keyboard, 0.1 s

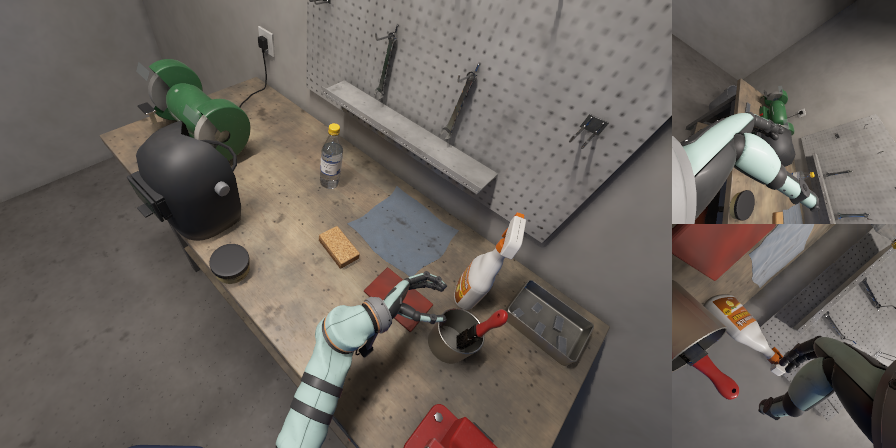R 244 575 267, 98 -4 -17, 17 -2 99, 50, tips 12 8 105, 18 71 105, 4 70 105. L -468 344 300, 84 -15 53, 42 -43 -80, 81, tips 13 10 103, 18 -89 104, 3 -89 105. Camera 765, 6 79 61, 100 -8 0

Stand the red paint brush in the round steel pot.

esc
